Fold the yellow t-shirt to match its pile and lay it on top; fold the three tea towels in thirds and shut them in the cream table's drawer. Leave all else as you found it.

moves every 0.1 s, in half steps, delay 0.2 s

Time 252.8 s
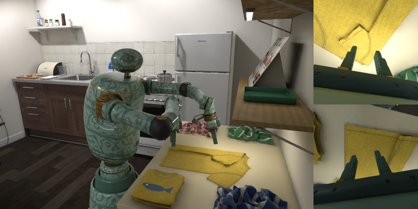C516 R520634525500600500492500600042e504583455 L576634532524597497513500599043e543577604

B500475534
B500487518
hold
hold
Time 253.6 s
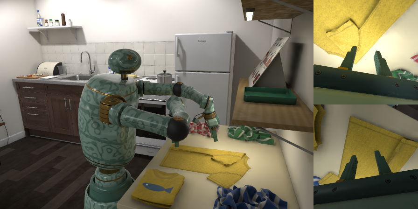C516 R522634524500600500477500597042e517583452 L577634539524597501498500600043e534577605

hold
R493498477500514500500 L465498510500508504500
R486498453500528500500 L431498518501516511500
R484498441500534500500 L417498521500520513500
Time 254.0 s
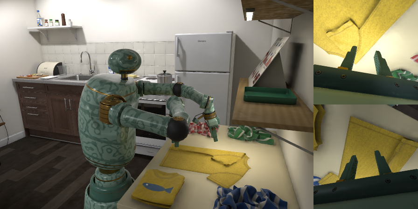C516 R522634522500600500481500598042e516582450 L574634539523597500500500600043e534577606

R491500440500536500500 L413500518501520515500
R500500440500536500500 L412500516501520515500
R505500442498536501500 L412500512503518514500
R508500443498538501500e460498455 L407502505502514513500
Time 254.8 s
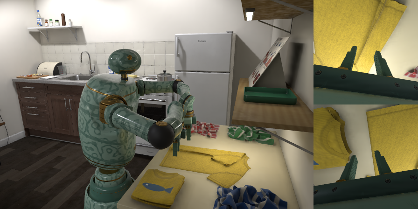C516 R522634499500600500530500595042e502580430 L540634544507600498523500597043e533575618

R572506438500526500500 L426510463502508508500
R584508439499526498500 L440514456501506506500e500514446
R584510448497524499500 L452516452
R581514460497522499500 L458520450499504503500
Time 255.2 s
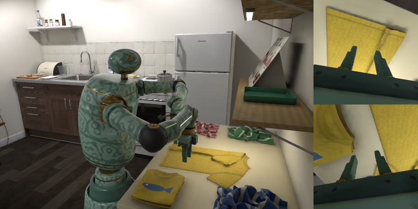C516 R537635484500600501552500585042e495580425 L521637536501600500529500596043e534574607

R574518473499522498500 L463522447
R567524483499522498500 L466524448500502500500
R559530489499520498500 L469524451499502498500
R553532494499518498500 L474522452
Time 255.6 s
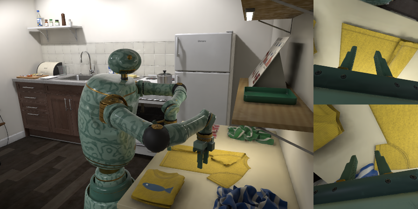C516 R553639476499600500566500575042e499581428 L513642525500600500531500595043e532577594

R547532500499516498500 L479522457
R542528504499514498500 L482520462500502500500
R533524504499510498500 L485514469
R518512505499506498500 L491506482
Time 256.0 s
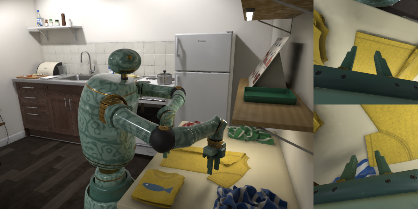C516 R562645475499600500574501567042e503584432 L508646516500600500531500595043e530580586

Le498512496
hold
hold
R500498500
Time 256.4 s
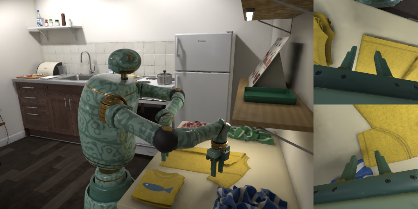C516 R566647476500600500576501565042e506586436 L507647513500600500532500595043e529583582

hold
R501508502 L498508501
R501524502 L496524502
R501536502 L496536502
R501538502 L495540503
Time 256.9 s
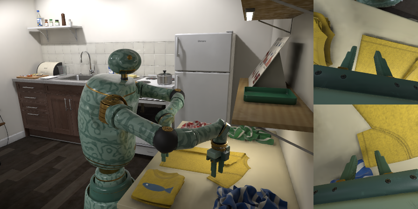C516 R566650476500600500576500565042e506587436 L507650513500600500532500595043e529584582

R501534502 L495536503
R499528503502502499500 L495528503
R500518500 L498518501
hold
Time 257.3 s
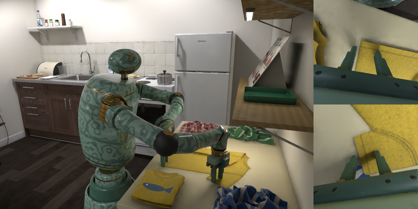C516 R566657476500600500576500565042e506590437 L506657514500600500532500595043e528588582

hold
R498506501498500501500
hold
hold
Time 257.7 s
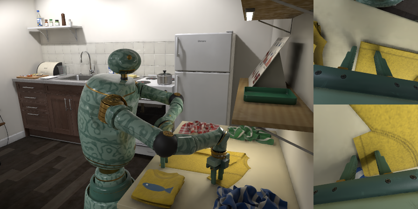C516 R566658476501600500577499564042e506591437 L506657514501600501532499595043e527589581

R501506502499500503494 L499506503498500501493
R504504503499500503488 L501506506498500501488
R504504505 L502506508
R504506505500500500493 L504506507498500501492
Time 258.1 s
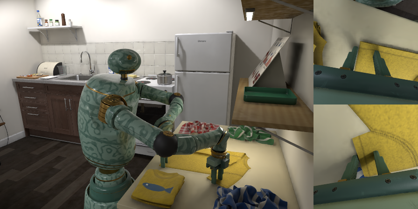C516 R567658477500600500577500564030e506591438 L506657514501600500532499595030e528589582

R504506505 L504506507
R504504505498500501495 L502506508500500500495
R504504505 L502506508
R504506505501500502493 L502506508500500500494
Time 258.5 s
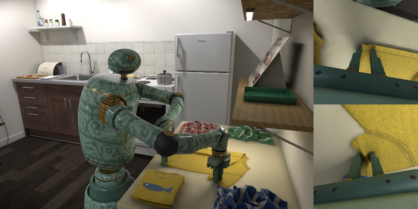C516 R568658478501600500577499564018e507591439 L506657515501600500532500595017e528589583

R504506505 L503506510
R504504505500498500497 L504506507498500501497
R504504505 L504506507
R504506505498500501500 L504506507
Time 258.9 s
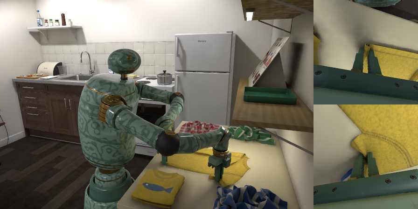C516 R569658478500600500577499564006e508592440 L507657517501600500532500595006e529589585

hold
hold
R500506500500500500495 L500506504501500502495
R501506502
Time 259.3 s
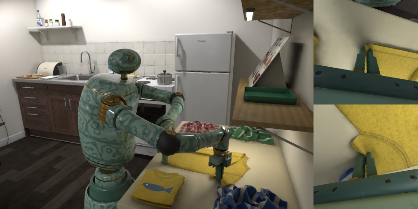C516 R570658479500600500577500564006e509592441 L507657517500600499532501595006e529589586

hold
L501506502
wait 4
R501484506496492500500 L502498504496500500500
R504464513491484500500 L502490508490500503500
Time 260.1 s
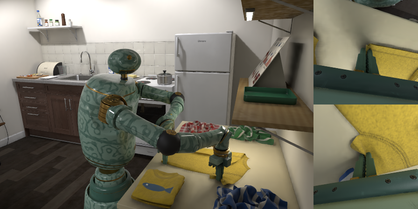C516 R570658479501600500577500564004e509592441 L507657518500600499532501595003e529589586

R509454522490480498500 L503484510488500503500
R506458526490480498500 L501482511488500503500
R507462528490480498500 L500484509488500503500
R509466531488478499500 L503486510487500504500
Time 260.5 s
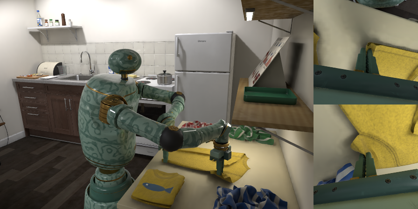C516 R571650483502600493568503573004e512587444 L508655520498600492532508594003e531589592

R512470534488478499500 L504488513487500506500
R511474537490480498500 L503488516489500505500
R513476540490480498500 L503488514488500503500
R511478541490480498500 L504490513488500503500e497518544
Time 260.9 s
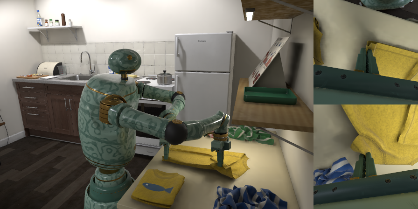C516 R573644489504599487558508581004e515585448 L509652522495599484532517593003e532591599

R513480545490478498500 L503492516487500504500
R513484545490478498500 L503492516487500504500
R515490544489480496500 L503494516488500503500
R516492546489480496500 L504496518488500503500
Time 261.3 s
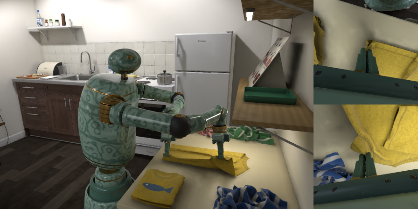C516 R577639499508598480543515589004e521581459 L510650525492596474531527591003e531594610

R514496547490480498500 L503496516487500504500
R514498547490478498500 L503496516487500504500
R513502545490478498500 L503500516488500503500
R512506543490480498500 L505500515488500503500
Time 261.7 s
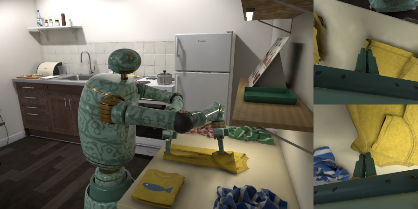C516 R580638509513596474530521593004e524581470 L511649529489593466530536588003e529598619

R513510540489480496500 L504502513488500503500
R511514537489480496500 L503504514487500504500
R510518535490480498500 L502504513487500504500
R510522533490478498500 L502506513488500503500
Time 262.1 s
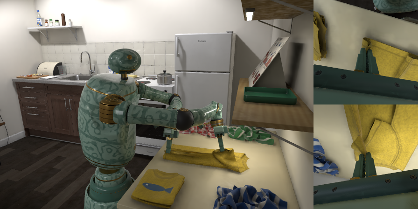C516 R583641518518593469517528594004e526583480 L512650532486590458529544585003e526601627

R508524530490478498500 L503508510488500503500
R508528525489480496500 L503508510487500504500
R506536522491480495500 L502512508488500503500
R504538518492480497500 L501514506488500503500
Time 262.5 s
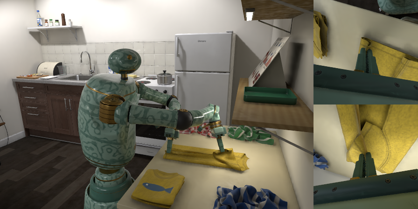C516 R585646524524590465503536593004e525587488 L513651534483585450527553580003e522606634

R503526510495488498500 L499510503
R500508504497496499500 L499502503
hold
hold
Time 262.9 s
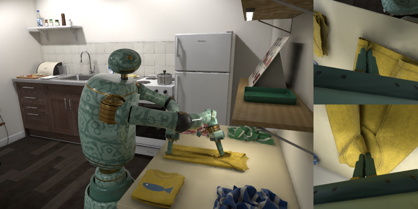C516 R586652526529588463495540592004e525590491 L513653535482582446527557578003e519608638

hold
R498498505503500501500
R499498512504502500500
R498498514504504500500
R498498514505504502516 L500500500502500499510
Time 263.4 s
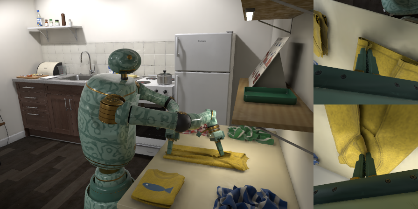C516 R586651527528589464495538592004e525590492 L513653535482582446527557578003e519608638

R498496514510500502500 L501498502510500497500
R499496516514496502512 L501496506520500495519
R498498519516498501500 L502496508523500493500
R499500521517498503500 L503498510525500492500
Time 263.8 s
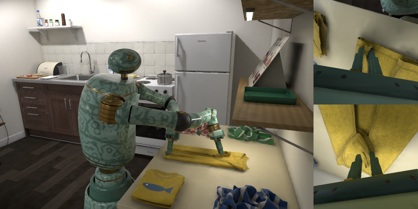C516 R586651530527591469496533594022e525590492 L514653536483585450527553580022e522606635

R501500524517498503500 L505500515525500492500
R502500526516500501500 L506500522525500492500
R502500530516500501500 L509500527525500492500
R501498533516502501500 L510498533525500492500
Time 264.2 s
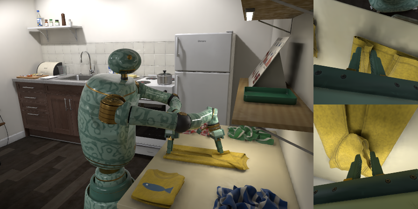C516 R586651535526595481494521598022e525591491 L514653538489593466530536588022e527599629

R501492535514508502500 L512492543525500492500
R501486538512512501503 L517484552525500492504
R496480533509512500500 L519474557521500492500
R490476520508512498506 L521468557515500495509e499462530
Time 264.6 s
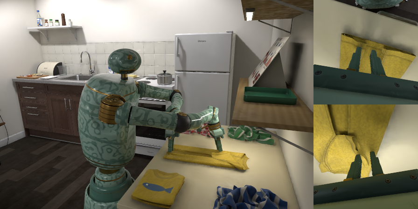C516 R586651541524596489497512599022e524591493 L516653545494598481531520593022e529593627

R487470511508512498500 L524466553510500497500
R485466505506514499506 L527462551508500498505
R481462503504512500500 L530458548508500498500
R479458502504512500505 L534456546508500498506
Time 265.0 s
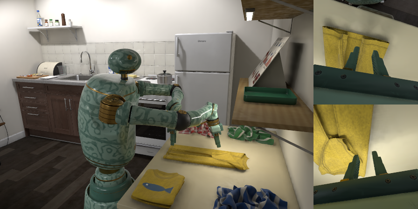C516 R585645546524597494507505600037e525588493 L522646558498600493532507594036e529582635

R478452500504512500500 L537452544508500498500
R477454498504512500500 L535454539508500498500
R484468499 L522470523
hold
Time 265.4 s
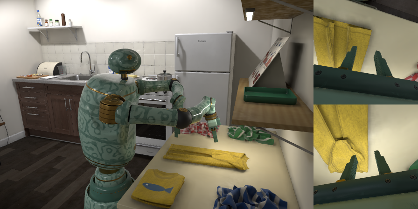C516 R580636546524597495516501599042e526584489 L530636568500600498532502595042e526573641

hold
L500500500
B500501499
B503505492
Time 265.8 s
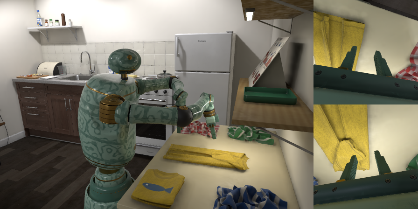C516 R579634546524597495518500598042e526583488 L532634569500600500532500595042e526572642

B507514480
B512524466
B516531456
B519535449
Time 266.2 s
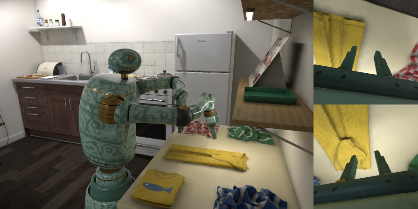C516 R581633544524597494522500598042e526583488 L534634569500600500536500593042e534572641

R499500498 B520537446
B518534449
B516530455
B512522467
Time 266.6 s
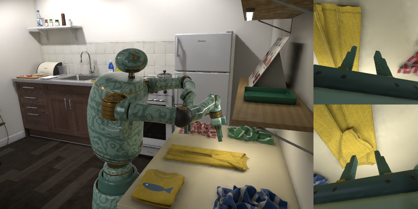C516 R588634535523597491536500593042e524583488 L546634567500600500549500587042e556572638

B507514481
hold
hold
hold
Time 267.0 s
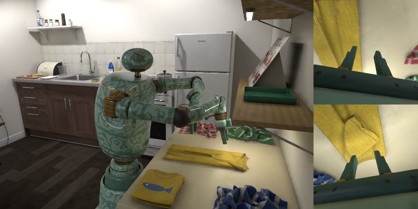C516 R591634529522597489544500590042e524583488 L552634565500600500557500582042e565572636

hold
hold
L498498501
hold
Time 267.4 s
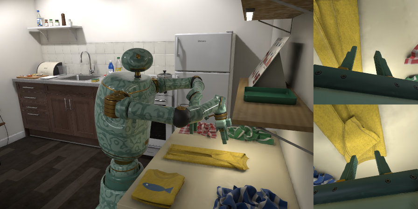C516 R591634530522597489544500590042e524583488 L551634565500600500556500583042e565572636

hold
hold
R498500483499486498500 L532500493496508495500
R496502464500472496503 L564500484491516491503
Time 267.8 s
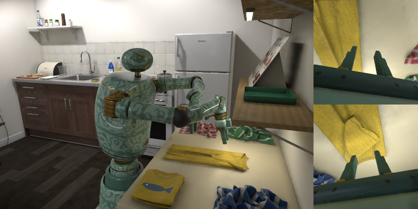C516 R591634530522597489544500590042e524583488 L551634565500600500556500583042e565572636

R498504454499466494500 L579502479490520489500
R500506455499466494500 L581504478490522489500
R501506457499464494500 L580504477489522487500
R502506459499462494500 L579504475488522486500
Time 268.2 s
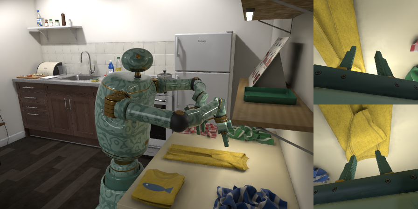C516 R590635521528596494523500597045e520586478 L566634560505600493567502574045e565576637

R504508462501462493500 L578506473488522486500
R507510465501462493503 L577506471489524487503
R510510471499462494500 L573506471489524487500
R510510475500464496500 L568508471488524488500
